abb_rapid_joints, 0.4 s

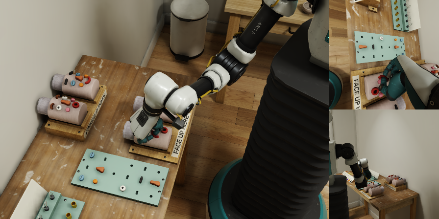R joints 14 17 101 6 -104 17, 417 -349 107, -42 2 -91, 85 -33 -40, 0, tips 18 36 106, 19 55 108, 7 44 64, -10 42 57, -22 41 52. Torso joints 446. Base. Camera 948 94 1107, -50 -38 -78, -61 79 1
MoveAbsJ [14.4,16.6,100.6,5.8,-104.2,16.6], vmax, fine, tool0;
g_MoveTo 0.0;
Set_thumb [17.7,36.2,106.2];
Set_index [18.7,55.0,108.1];
Set_middle [6.5,44.5,64.2];
Set_ring [-9.8,42.1,57.2];
Set_little [-21.8,41.3,52.2];
Set_torso [445.5];
Set_base [0.0,0.0,0.0];

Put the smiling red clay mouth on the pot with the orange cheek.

MoveAbsJ [11.6,24.2,105.8,22.4,-106.0,6.2], vmax, fine, tool0;
Set_thumb [17.8,39.9,104.6];
Set_index [19.7,51.1,106.7];
Set_middle [6.5,44.5,64.1];
Set_ring [-9.9,41.4,57.8];
Set_little [-21.0,40.4,53.0];
